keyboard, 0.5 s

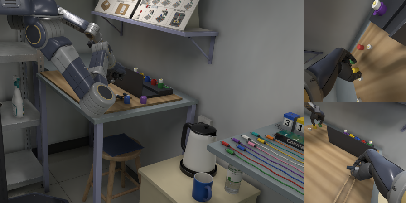R -159 419 1412, -21 91 35, 69 -12 72, 2, tips 15 35 124, 16 59 125, 7 44 66, -10 40 58, -21 40 53. L -261 433 1849, -26 90 34, -80 0 -60, 21, tips 15 -22 124, 15 -72 125, 6 -44 74, -10 -40 66, -22 -39 60. Base. Camera 1368, 3 34 94, 100 -8 0

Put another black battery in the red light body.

R> d54 r41 w56 k10 q7 l16 x2 middle 0 1 -2 ring 0 2 -2 little -1 1 -2 L> a97 f12 w39 q19 l1 x1
